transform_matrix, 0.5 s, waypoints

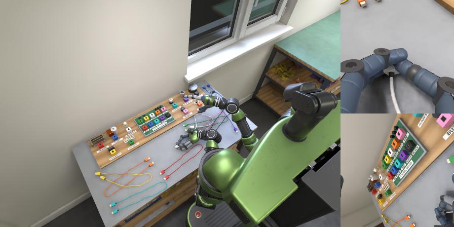R 562 -71 1024, 69 37 -62, -44 -46 -77, 126, tips 0 -75 145, 12 74 146, -12 74 146. L 478 95 820, 27 86 -44, 90 -39 -20, 0, tips 0 4 142, 12 3 142, -12 -18 148. Base. Camera -44 486 1995, 51 -33 -79, -56 -83 -2
right matrix: 0.576 -0.440 0.690 0.562 -0.803 -0.463 0.375 -0.071 0.155 -0.770 -0.620 1.024; gripper: 0.126; thumb: 0.000 -0.075 0.145; index: 0.012 0.074 0.146; middle: -0.012 0.074 0.146
left matrix: 0.340 0.900 0.273 0.478 0.342 -0.389 0.855 0.095 0.876 -0.197 -0.440 0.820; gripper: 0.000; thumb: 0.000 0.004 0.142; index: 0.012 0.003 0.142; middle: -0.012 -0.018 0.148
base: 0.000 0.000 0.000

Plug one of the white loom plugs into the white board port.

right matrix: 0.575 -0.439 0.690 0.562 -0.803 -0.464 0.375 -0.070 0.155 -0.770 -0.619 1.024; middle: -0.012 0.074 0.147
left matrix: 0.178 0.839 0.514 0.480 0.485 -0.530 0.696 0.097 0.856 0.125 -0.501 0.856; thumb: 0.000 -0.005 0.138; index: 0.012 0.005 0.140; middle: -0.012 0.008 0.136
